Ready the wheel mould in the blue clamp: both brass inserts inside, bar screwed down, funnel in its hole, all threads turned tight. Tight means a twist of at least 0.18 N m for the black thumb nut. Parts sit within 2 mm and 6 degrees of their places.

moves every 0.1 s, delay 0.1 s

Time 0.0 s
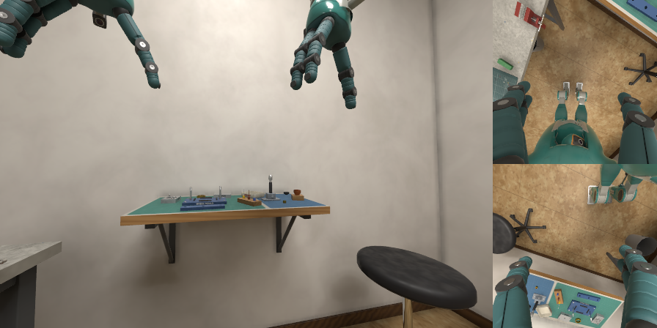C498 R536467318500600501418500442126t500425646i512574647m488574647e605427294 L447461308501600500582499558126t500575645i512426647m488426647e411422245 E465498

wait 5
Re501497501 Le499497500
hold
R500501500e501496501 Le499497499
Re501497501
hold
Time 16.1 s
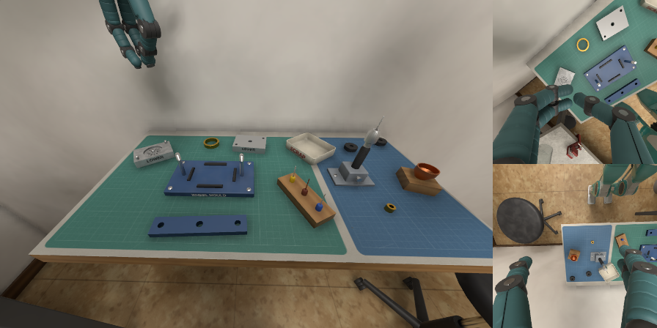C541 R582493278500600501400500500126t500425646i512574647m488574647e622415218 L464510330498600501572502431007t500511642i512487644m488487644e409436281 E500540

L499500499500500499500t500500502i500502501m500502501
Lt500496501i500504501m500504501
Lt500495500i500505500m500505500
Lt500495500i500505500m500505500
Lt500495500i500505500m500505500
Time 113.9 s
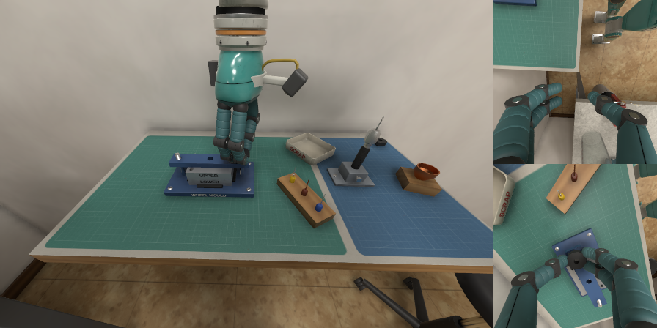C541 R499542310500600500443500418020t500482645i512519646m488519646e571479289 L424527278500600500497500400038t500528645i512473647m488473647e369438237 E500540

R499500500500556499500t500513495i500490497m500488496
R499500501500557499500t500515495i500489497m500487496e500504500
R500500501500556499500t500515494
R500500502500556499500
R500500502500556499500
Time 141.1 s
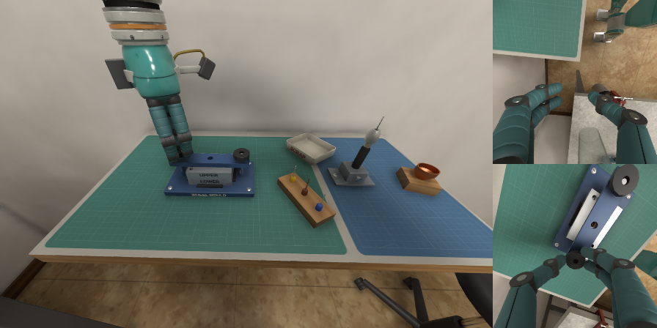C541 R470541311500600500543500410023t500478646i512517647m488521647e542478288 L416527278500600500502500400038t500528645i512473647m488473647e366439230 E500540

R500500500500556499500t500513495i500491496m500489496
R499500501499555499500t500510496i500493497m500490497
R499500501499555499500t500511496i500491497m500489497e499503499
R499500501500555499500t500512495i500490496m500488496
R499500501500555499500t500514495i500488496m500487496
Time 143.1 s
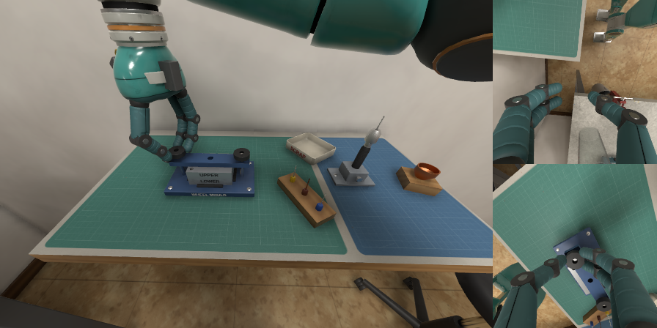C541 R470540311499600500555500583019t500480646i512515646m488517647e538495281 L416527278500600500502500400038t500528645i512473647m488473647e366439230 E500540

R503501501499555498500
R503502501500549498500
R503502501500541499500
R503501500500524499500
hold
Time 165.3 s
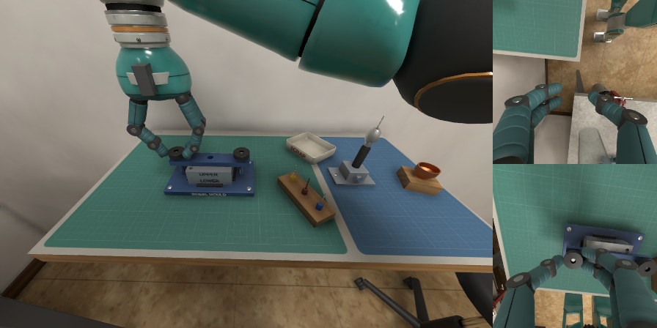C541 R470540311500600500594500534028t500474645i512520646m488518647e536498279 L416526278500600500502500400038t500528645i512473647m488473647e366439230 E500540

R500500500501441501500t500499500m500506500e507487509
R500500499500441501500t500502500
R500499500500442501500i500501500
R500500500500442502500
R500500500500442502500
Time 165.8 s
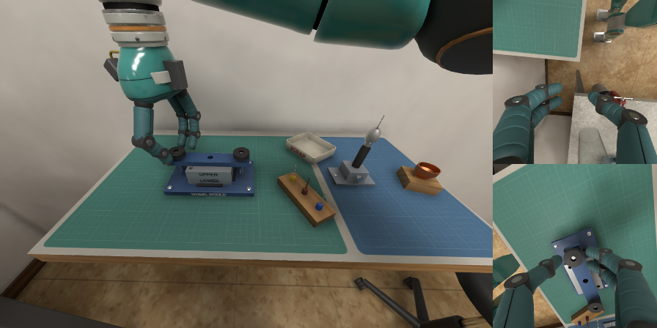C541 R470540311500600500512500599035t500473645i512525647m488525647e539492283 L416526278500600500502500400038t500528645i512473647m488473647e366439230 E500540

R500500500500442501500
R500499500501442501500e503487505
R500500500500442501500
R500499500500441501500
R500500500500441501500
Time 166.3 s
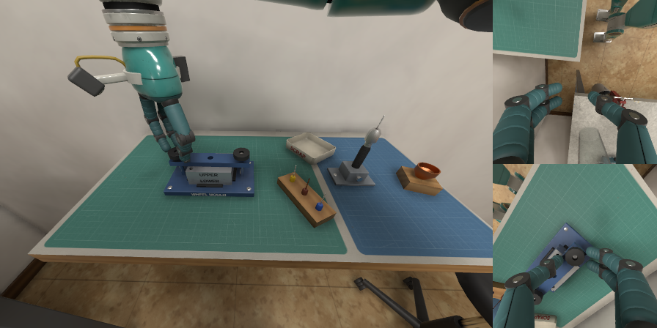C541 R470541311500600500417500556035t500474645i512525647m488525647e541487285 L416527278500600500502500400038t500528645i512473647m488473647e366439230 E500540

R500500500500441502500
R500500500500441502500
R500500500501442501500e502490504
R500500500501441501500
R500500500500442501500
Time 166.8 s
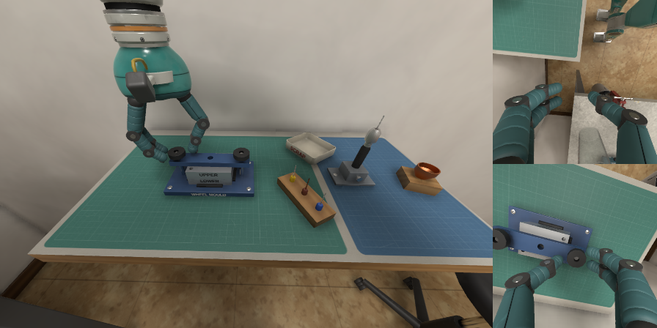C541 R470541311500600501413500450035t500474645i512525647m488525647e542482287 L416526278500600500502500400038t500528645i512473647m488473647e366439230 E500540

R499500501500442501500
R500500501501442501500
R500500499500442501500
R500500500500443501500e501492502
R499500500500449501500
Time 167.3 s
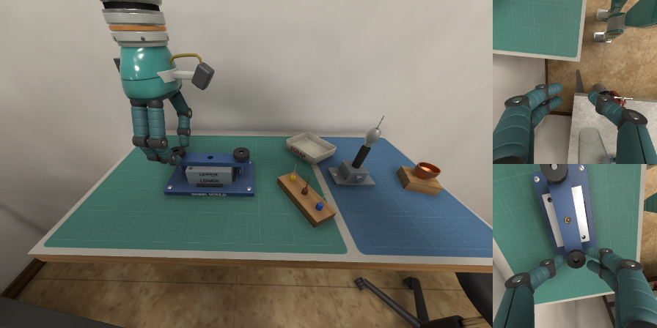C541 R470541311500600500505500400035t500474645i512525647m488525647e542479288 L416526278500600500502500400038t500528645i512473647m488473647e366439230 E500540

R500500500500459501500
R500500500500476501500
R500500500
hold
hold
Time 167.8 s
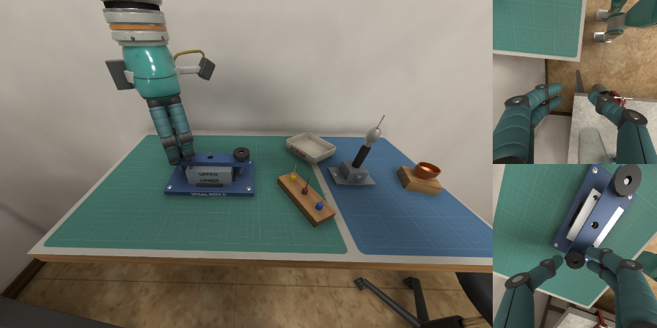C541 R470541311500600500552500415035t500474645i512525647m488525647e542478288 L416526278500600500502500400038t500528645i512473647m488473647e366439230 E500540

R500500500500501500500t500505500i500495500m500495500
R500500500500503500500
R500500500500505500500t500505500i500495500m500495500
R500500500500509500500t500505500i500495500m500495500
R500500500500521500500t500505500i500495500m500495500
R500501500500534499500t500500499i500495500m500499500
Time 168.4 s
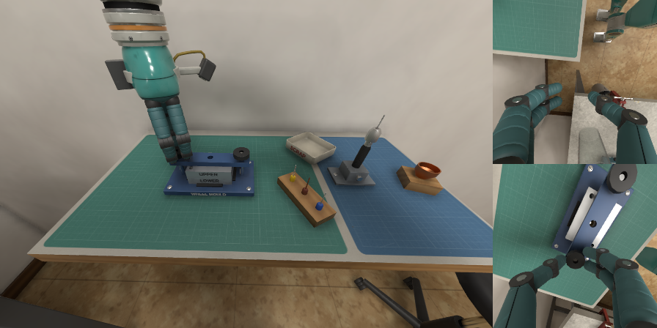C541 R470541311500600500541500409023t500479646i512519647m488521647e542479288 L416526278500600500502500400038t500528645i512473647m488473647e366439230 E500540

R500501500500546499500t500499500i500498500
R500501500500554499500t500514495i500490496m500488496
R500500501499556499500t500527488i500482492m500478491e500503499
R500500501499557499500t500535480i500474487m500471486
R500500501500556499500m500472487
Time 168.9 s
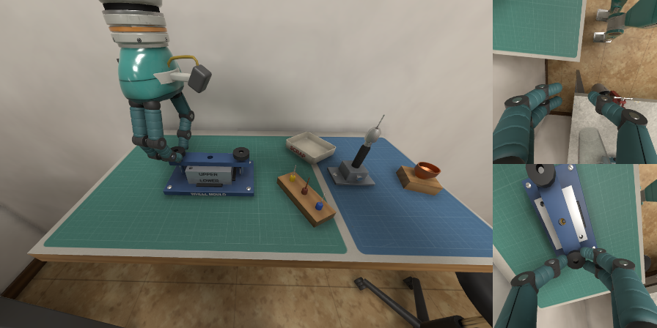C541 R470541311500600500451500413018t500482645i512516646m488519647e542481287 L416526278500600500502500400038t500528645i512473647m488473647e366439230 E500540

R499499501500557499500t500532481i500474487m500472487
R499499501500557499500t500532482
R499499501500557499500
R500499502500557499500
R500499503500557499500
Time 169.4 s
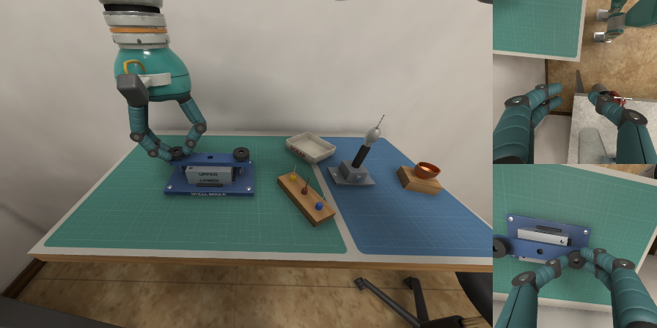C541 R470541311500600500401500490017t500483645i512516646m488519646e542485286 L416526278500600500502500400038t500528645i512473647m488473647e366439230 E500540

R500499503500557498500e497504498
R500499503499558498500
R501499503500557499500
R502500503500557498500
R502500504500558498500
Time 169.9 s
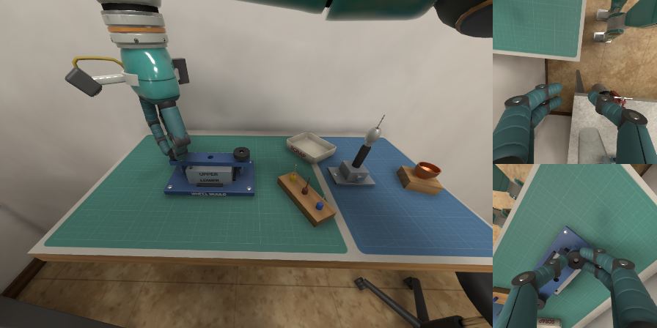C541 R470541310499600500453500588017t500483645i512515646m488518646e540491284 L416526278500600500502500400038t500528645i512473647m488473647e366439230 E500540

R502500504500558498500
R503500503499558498500
R503500503499557499500e498507496
R504500503500551499500
R504500502500542498500
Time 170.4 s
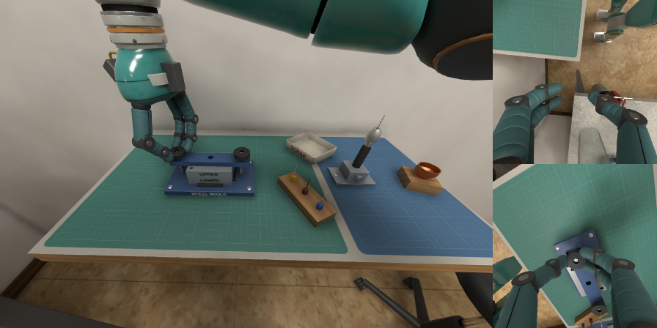C541 R469541311499600500553500585017t500482645i512515645m488518646e538495281 L416526278500600500502500400038t500528645i512473647m488473647e366439230 E500540

R504500502499529498500
R504500502500517499500
R504500501500511499500
R504500501500510499500t500534481i500476489m500473488
R501500500500497500500
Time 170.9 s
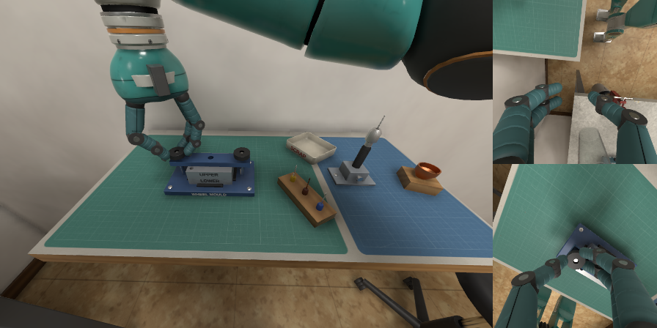C541 R469541311500600500582500558017t500482645i512514645m488518646e537497280 L416526278500600500502500400038t500528645i512473647m488473647e366439230 E500540

hold
hold
hold
R501500500500501500500
R502500500500502500500
R503500501500503500500
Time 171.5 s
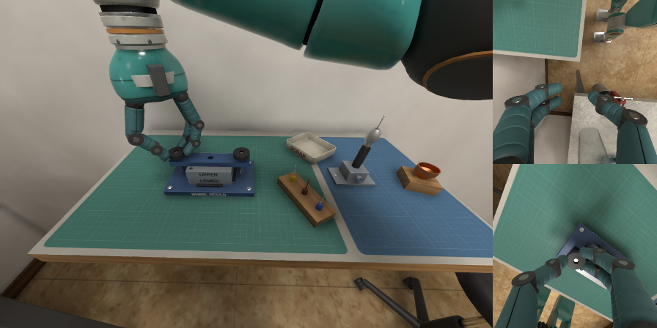C541 R469541311500600500579500561017t500482645i512515646m488518646e537497280 L416526278500600500502500400038t500528645i512473647m488473647e366439230 E500540

R504500501500504500500
R505500501500504500500
R505500501500505499500
R504500501499505499500
hold
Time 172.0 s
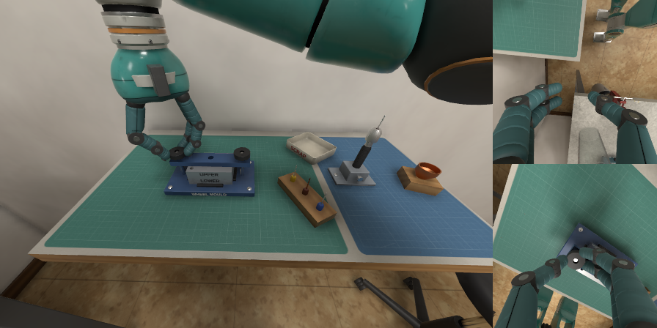C541 R470541311499600501582500557017t500482645i512514646m488517646e538497280 L416526278500600500502500400038t500528645i512473647m488473647e366439230 E500540

R501500500500500500500
hold
hold
hold
hold
Rt500532482i500477490m500475489
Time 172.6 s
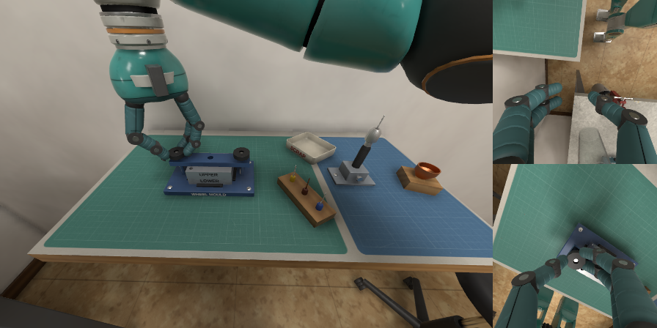C541 R469541311499600501582500557018t500482645i512515646m488518646e537497280 L416526278500600500502500400038t500528645i512473647m488473647e366439230 E500540

R501499500t500517493i500489496m500487496
R501498500t500499500i500500501m500500501
R501497500t500498500i500501500m500501500
R501496500t500498500i500503500m500502500
R501495499t500498499i500504499m500503499
R501492499t500495499i500509499m500507499
R500491500t500495500i500510500m500505500
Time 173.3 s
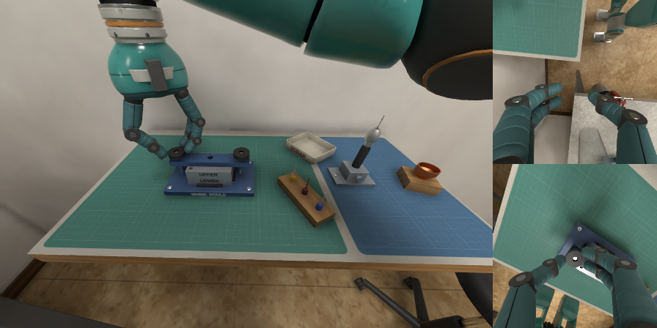C541 R470539311499600500583500556027t500477645i512519646m488522646e537497280 L416526278500600500502500400038t500528645i512473647m488473647e366439230 E500540

R501490500500498500500i500507500m500504500e503490506
R507488500500488500500e513484511
R514487500500477501500i500500501e522479515
R518489500500466501500e527476515
R520493500500457501500e525481511
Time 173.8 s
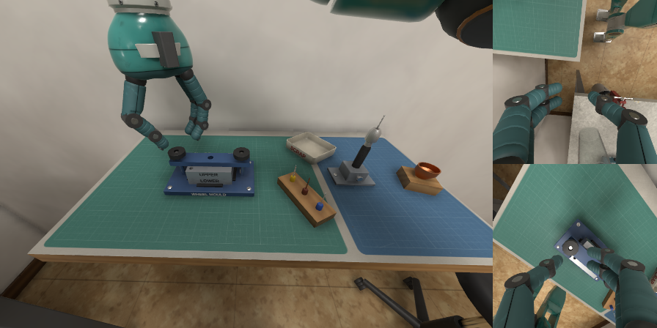C541 R475533311499600501560500580036t500473645i512526647m488526646e545487286 L416526278500600500502500400038t500528645i512473647m488473647e366439230 E500540

R519495500500454500500e521489507
R517496500500453500500e518493505
R517498500500452501500e518494504
R516498500500452501500
R516500499500452500500
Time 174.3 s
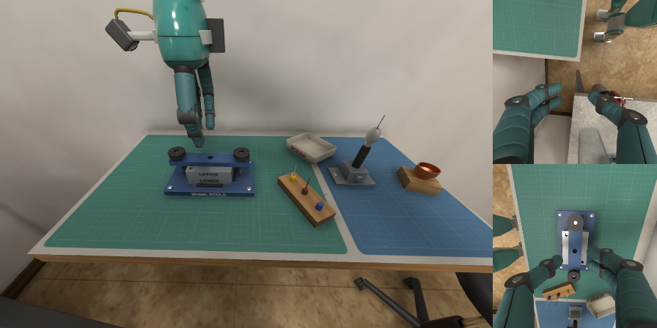C541 R485531311500600500476500597036t500473645i512526647m488526646e556483289 L416526278500600500502500400038t500528645i512473647m488473647e366439230 E500540

R516502499500452500500
R517503500500453501500
R517504500500453501500
R518505500500453501500
R519506500501455501500e520495500
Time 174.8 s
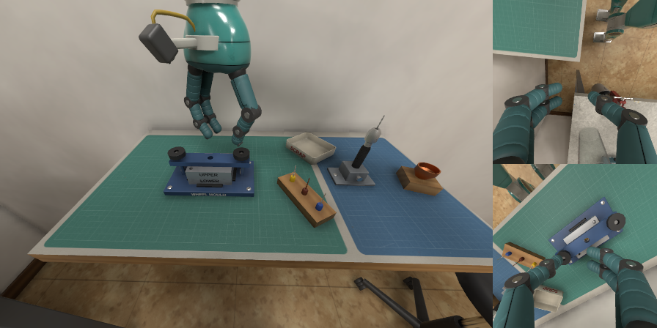C541 R494533310500600500409500541036t500473645i512526647m488526646e566482289 L416526278500600500502500400038t500528645i512473647m488473647e366439230 E500540

R518507500501463500500
R514506500500474500500
R507504499499486500500
hold
R500500500
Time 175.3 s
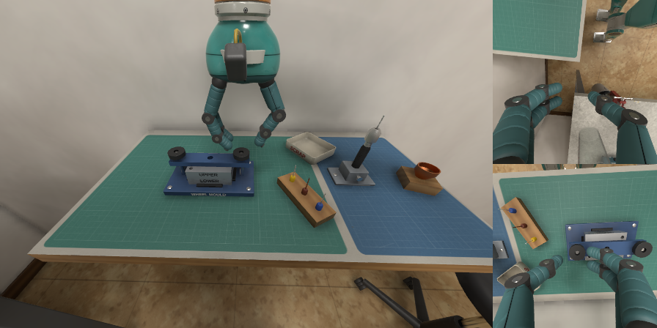C541 R500535310500600500400500500036t500473645i512526647m488526646e572481289 L416526278500600500502500400038t500528645i512473647m488473647e366439230 E500540

hold
hold
R499507500t500502500i500498500m500499500
R498513499t500507498i500494498m500495499
R498513498t500502500i500498500m500498500
R499509500t500507498i500494498m500494499
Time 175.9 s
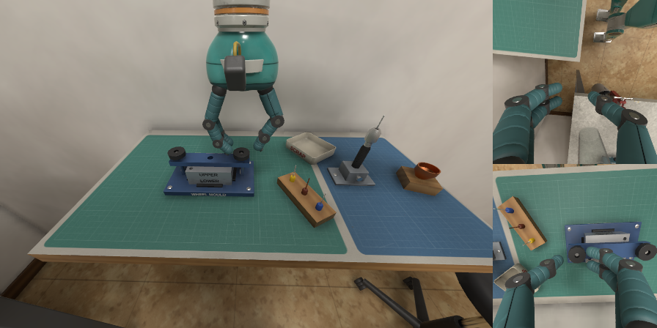C541 R499539310501600500400501501030t500477645i512523646m488524646e571483288 L416526278500600500502500400038t500528645i512473647m488473647e366439230 E500540

R500505500t500498501i500501501m500500501
hold
Ri500503501
Rm500501500
Rt500504500i500495500m500495500
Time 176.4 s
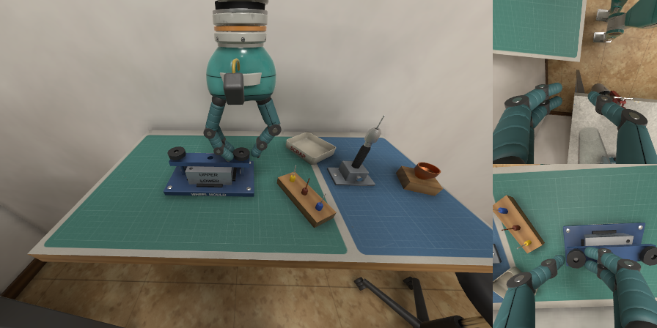C541 R499541310500600500400500501030t500476645i512523647m488523647e571484288 L416526278500600500502500400038t500528645i512473647m488473647e366439230 E500540

R500500500500501500500t500505500
R500500500500502500500t500505500m500495500
R500500500500505500500t500505500i500494500m500499500
R500500500500509500500t500506498i500495498m500494498
R500500500500518500500t500519492i500485494m500484494
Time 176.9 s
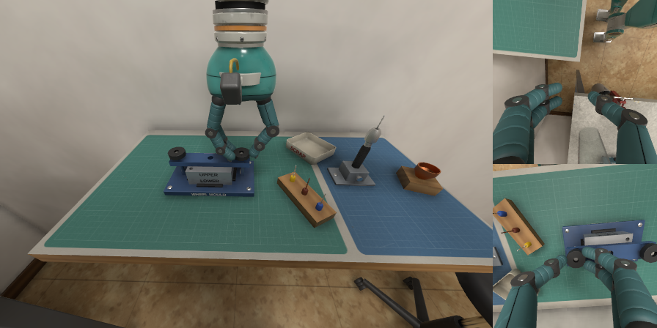C541 R499541310500600500400500509022t500480646i512518647m488520647e571484288 L416526278500600500502500400038t500528645i512473647m488473647e366439230 E500540

R500500500500527500500t500525487i500481491m500479491
R500500501500532499500t500527486i500479491m500477491
R500500501500532499500t500529484i500477489m500476489
R500499501500532499500t500531482i500474488m500473488
R500499501500532499500m500474488
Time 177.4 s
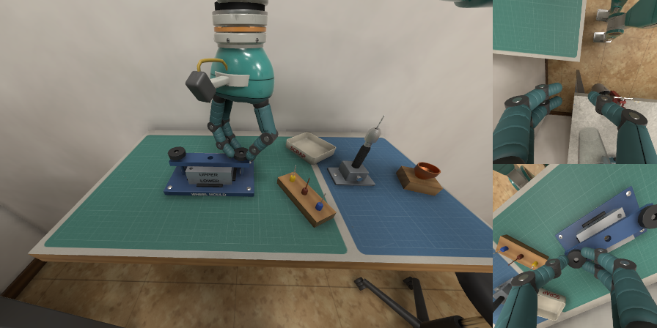C541 R499541310500600500420501560018t500483644i512517646m488518646e571487287 L416526278500600500502500400038t500528645i512473647m488473647e366439230 E500540

R500500501500532500500
R501500501500532500500
R501500501500532499500
R501500502500532499500
R501500502500532499500
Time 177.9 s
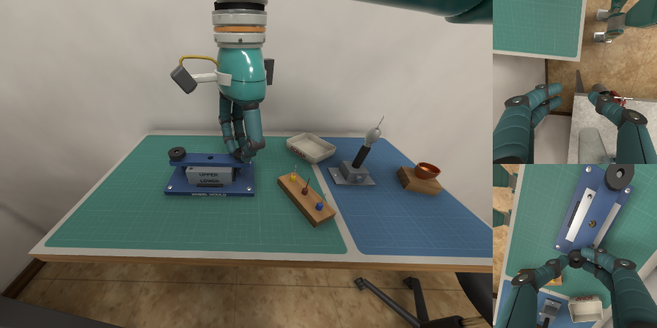C541 R499541309500600499462501592018t500483644i512517646m488518646e570490286 L416526278500600500502500400038t500528645i512473647m488473647e366439230 E500540

R501500501500532499500e499503499
R501500501500532499500
R501500501500532499500
R501500501500524499500
R502500501500515500500
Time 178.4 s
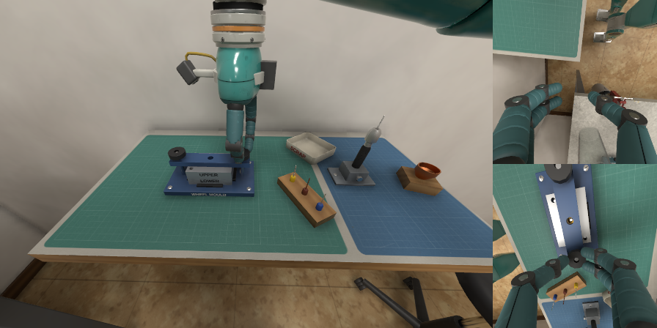C541 R498541309500600499521501598018t500483644i512517646m488518646e569493285 L416526278500600500502500400038t500528645i512473647m488473647e366439230 E500540

R502500501500512500500
R502500501500512499500e501498501
R501500501500512499500e502493503
R501500501500512499500
R502500501501512499500e502496501
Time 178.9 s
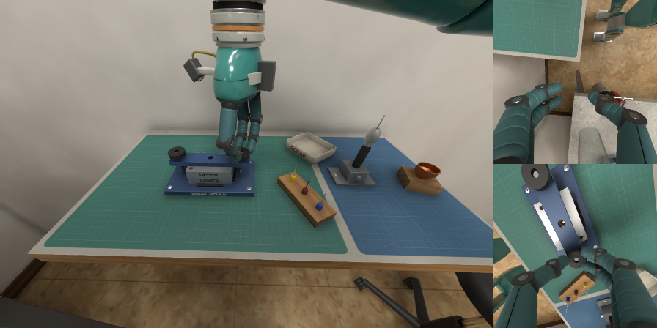C541 R498541310500600499538501592018t500483644i512517646m488518646e569492285 L416526278500600500502500400038t500528645i512473647m488473647e366439230 E500540

R502500501501512500500
R500500500500500500500
hold
hold
hold
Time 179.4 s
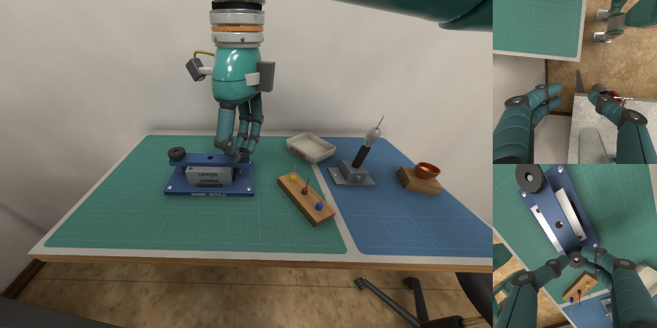C541 R498541310500600500543500590018t500483644i512517646m488518646e569492286 L416526278500600500502500400038t500528645i512473647m488473647e366439230 E500540

hold
Rt500529484i500476489
R500499500t500515494i500488496m500487496
R500498500t500499500i500500501m500500501
R500497500t500498500i500501500m500501500
R500496500t500498499i500502499m500502499
R500495500t500497500i500503499m500503499
R500493499t500491500i500510499m500509499
R500492499t500491501i500510500m500508500
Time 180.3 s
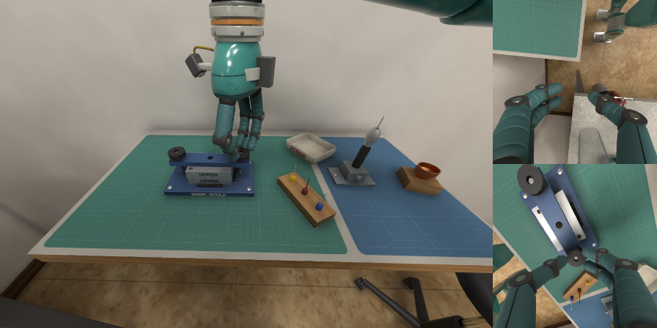C541 R498539310500600500543500590025t500479644i512520646m488522646e569490286 L416526278500600500502500400038t500528645i512473647m488473647e366439230 E500540

R502490500
R510486500e511485504
R520481500t500498500e522480503
R534476499e535473501
R546473498e545472496
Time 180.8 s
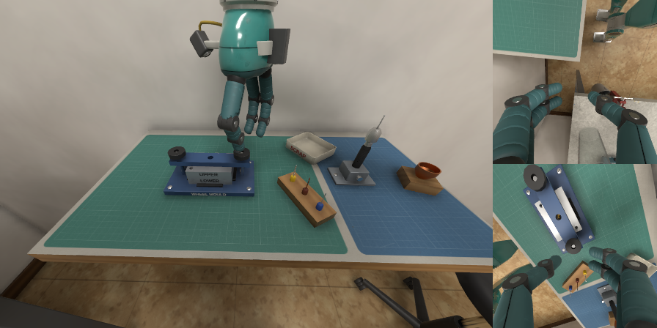C541 R505531309500600500544500590041t500471645i512529646m488528646e578482287 L416526278500600500502500400038t500528645i512473647m488473647e366439230 E500540

R553472498e549478489
R555474498e550475484
R558479498500500500500e551472479
R559484498e550479474
R560490497e547487469
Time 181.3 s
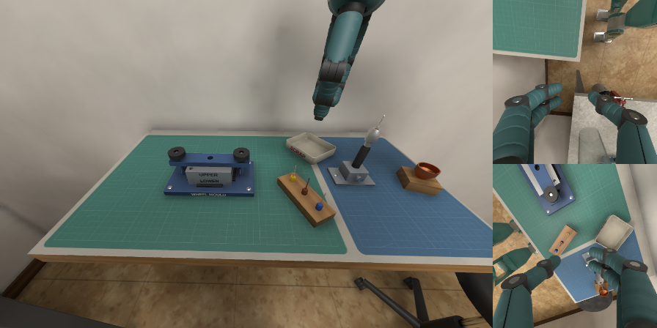C541 R531519308500600500544500590042t500470645i512529646m488528646e601470280 L416526278500600500502500400038t500528645i512473647m488473647e366439230 E500540

R561496498
R561503498
R558512498
R554523499
R548532499501500500500
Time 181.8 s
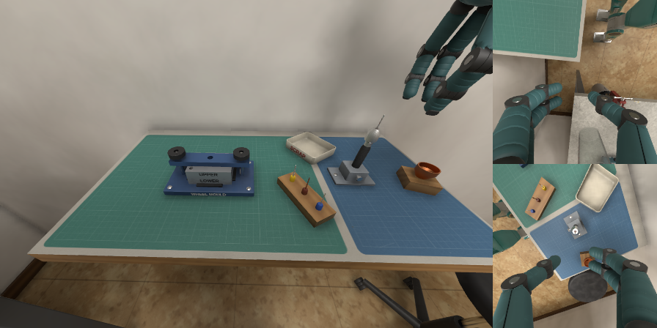C541 R568519307500600500544501590042t500470645i512529646m488528646e627465257 L416526278500600500502500400038t500528645i512473647m488473647e366439230 E500540

R538534499
R528532499
R517525500
R509518500500500499500
R504509500
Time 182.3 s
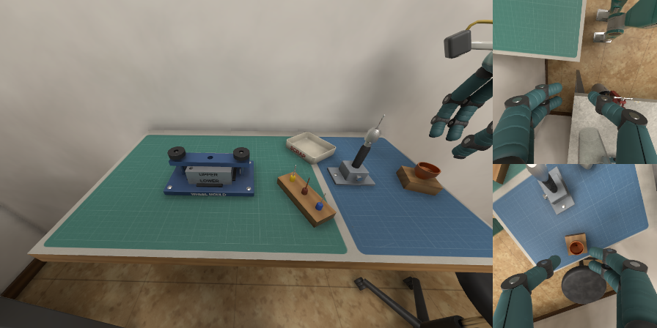C541 R584536306499600500543500590042t500470645i512529646m488528646e632469248 L416526278500600500502500400038t500528645i512473647m488473647e366439230 E500540

hold
hold
hold
hold
R498509501
R497517501
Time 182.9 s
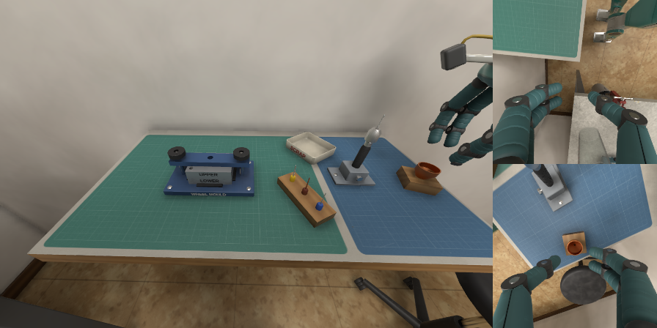C541 R585537306500600500543500590042t500470645i512529646m488528646e632469248 L416526278500600500502500400038t500528645i512473647m488473647e366439230 E500540

R498521500
R499520499
R499516499
R500511500
hold
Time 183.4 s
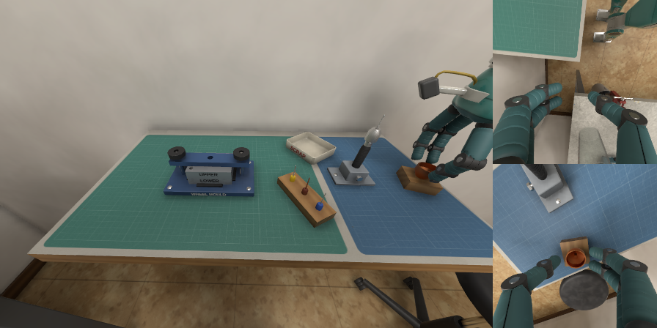C541 R584547306500600500543500590042t500470645i512529646m488528646e631474249 L416526278500600500502500400038t500528645i512473647m488473647e366439230 E500540

R500502500
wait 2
Rt500503500i500497500m500496500
Rt500504500i500496500m500495500
hold
Rt500504500i500496500m500495500
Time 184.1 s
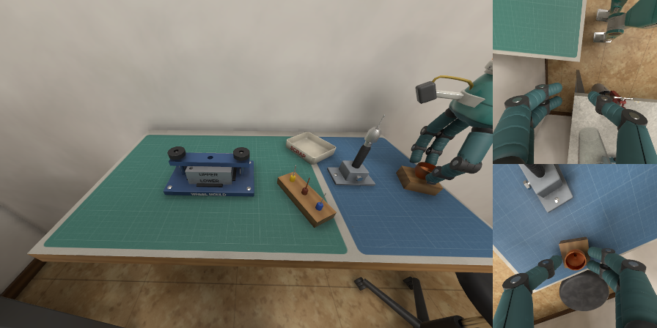C541 R584548306500600500543500590035t500473645i512526646m488525646e631475249 L416526278500600500502500400038t500528645i512473647m488473647e366439230 E500540

Rt500504500i500496500m500496500
Rm500496500
Rt500504500i500496500m500496500
Ri500496500m500496500
Rt500499500m500501500
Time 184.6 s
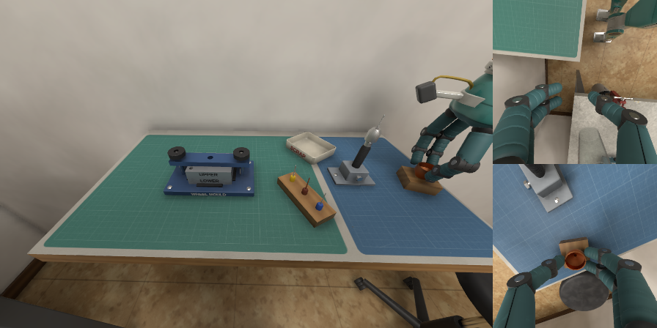C541 R584548306500600500543500590027t500477645i512522646m488520647e631475249 L416526278500600500502500400038t500528645i512473647m488473647e366439230 E500540

Ri500496501m500501500
hold
Ri500496500
Rt500501500i500499500m500499500
Rt500504499i500497498m500496499
hold
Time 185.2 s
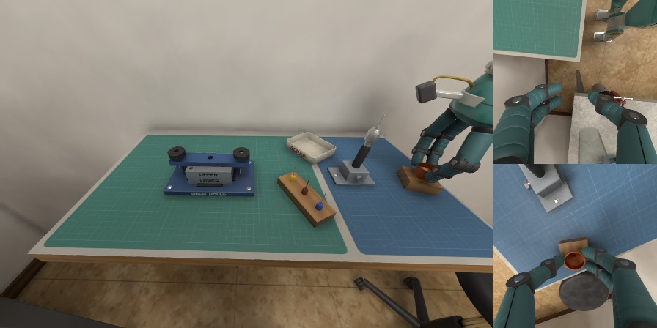C541 R584548306500600500543500590026t500476645i512518647m488520647e631475249 L416526278500600500502500400038t500528645i512473647m488473647e366439230 E500540

Ri500497499
Rt500504499i500497499m500497499
Rt500505499i500496499
Rm500496499
Rt500505499
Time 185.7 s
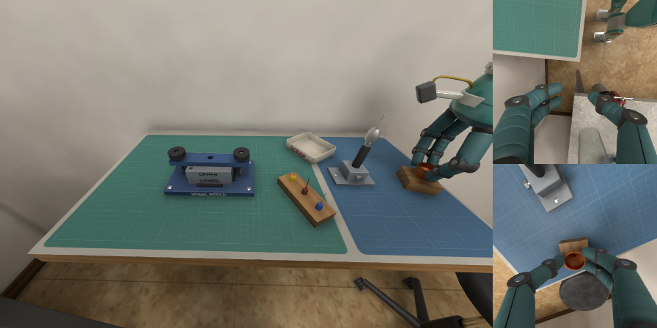C541 R584548306500600500543500590024t500477645i512518646m488519646e631475249 L416526278500600500502500400038t500528645i512473647m488473647e366439230 E500540

R500498500i500495499
R500496500
R500494500
R500493500
R500490500
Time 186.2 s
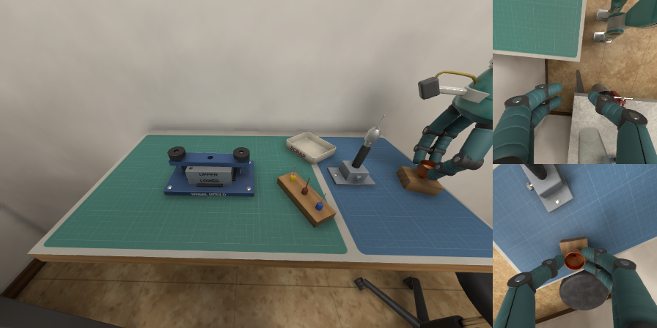C541 R584546306500600500543500590024t500477645i512517646m488519646e631474249 L416526278500600500502500400038t500528645i512473647m488473647e366439230 E500540

R499487500
R493483496
R485478491500498500500
R474471485500496500500
R463466480500495500500
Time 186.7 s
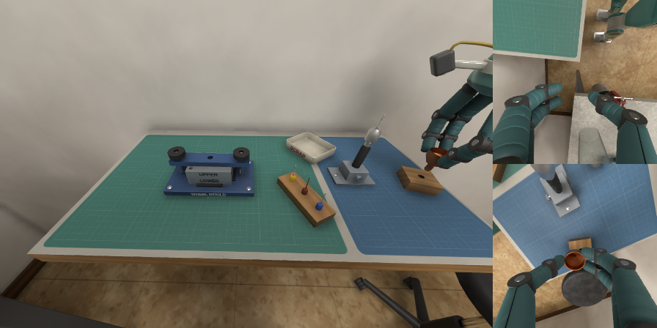C541 R577535302500600501541499591024t500477645i512517646m488519646e631470250 L416526278500600500502500400038t500528645i512473647m488473647e366439230 E500540

R454468480499494500500
R449474484499493500500t500506498m500496499
R444482490499492500500t500507498m500495499
R441490495499492500500t500508497i500494498
R439496499500492500500m500494498
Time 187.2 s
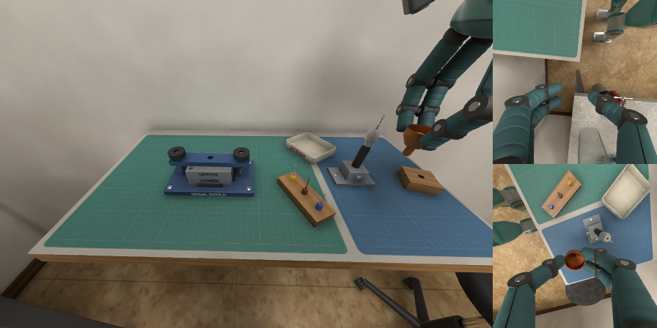C541 R551523295500600500530500595024t500477645i512517647m488519646e622470262 L416526278500600500502500400038t500528645i512473647m488473647e366439230 E500540

R439499503500491501500t500505499i500496499m500496499
R439502507500491501500
R439503510500492501500
R440504513500492500500t500506498
R440506516500492500500t500507498i500495498m500495498
